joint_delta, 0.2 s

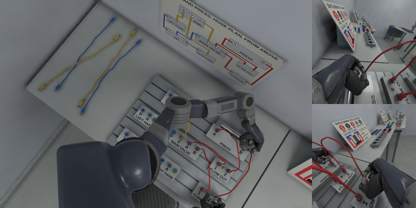R joints -86 -19 19 97 -50 -52 138, 356 37 75, 35 64 -68, 88 -48 1, 0, tips 19 38 104, 19 51 106, 6 43 71, -10 40 63, -21 39 57. L joints 42 47 -65 32 108 -72 -47, 523 202 71, -36 -64 -68, -87 50 -1, 0, tips 19 -38 104, 20 -50 106, 6 -44 70, -10 -40 62, -21 -40 56. Torso joints 719. Base. Camera 131 215 1237, 3 20 -98, 99 -12 0

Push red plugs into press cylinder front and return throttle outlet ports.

R501506501478498507505500t500509497i502492496m500500498r500500497l500500498 L493497502487499502493500t500492497i502508496m500500497r500500497l501500499 T498 B500500500
